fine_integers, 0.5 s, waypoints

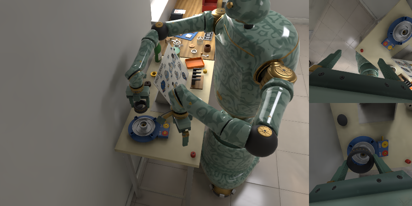R 565 -69 180, -1 0 -100, -93 38 1, 72. L 449 227 288, 0 0 -100, 0 -100 0, 110. Base. Camera 643 772 1102, -12 -67 -74, -96 26 -7
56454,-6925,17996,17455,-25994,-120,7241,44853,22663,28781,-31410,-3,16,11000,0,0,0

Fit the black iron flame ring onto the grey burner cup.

57174,-3614,10981,17007,-26341,-86,6237,44837,22639,28787,-31418,-1,16,11000,-2,2,0
